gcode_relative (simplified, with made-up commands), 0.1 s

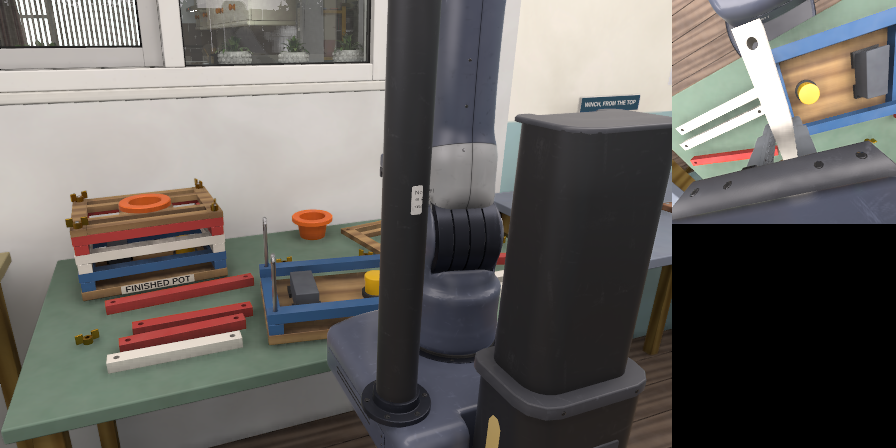R 340 -70 208, 0 0 -100, 15 99 0, 27. Base. Camera -546 417 549, 88 -33 -34, -35 -94 0

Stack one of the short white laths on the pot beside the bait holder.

G91 G1 X0.1 Y-0.5 Z-2.5 A0.0 B0.0 C0.0 S0.0
